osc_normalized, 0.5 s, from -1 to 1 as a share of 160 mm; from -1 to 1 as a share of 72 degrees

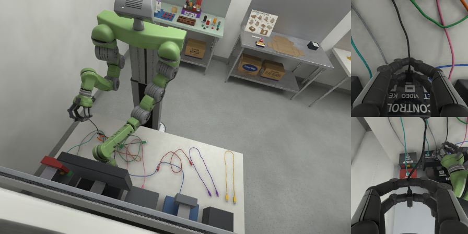R 507 -187 311, 71 -6 -71, 8 100 0, 0, tips 18 -5 128, 18 5 129, -18 11 130, -18 -11 130. L 650 15 47, 7 0 -100, -2 100 0, 0, tips 19 4 146, 18 -5 146, -18 -15 145, -18 14 146. Base. Camera 893 354 1124, -59 -3 -81, -23 96 14

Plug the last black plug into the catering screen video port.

[0.000, 0.000, 0.000, 0.000, 0.000, 0.000, 1.00, 0.000, 0.000, 0.000, 0.000, 0.000, 0.000, 0.000, 0.000, 0.000, 0.000, 0.000, 0.000, 0.008, 0.012, 0.003, 0.000, 0.000, 0.000, 1.00, 0.000, 0.000, 0.000, 0.000, 0.000, 0.000, 0.000, 0.000, 0.000, 0.000, 0.000, 0.000, 0.000, 0.000, 0.000]
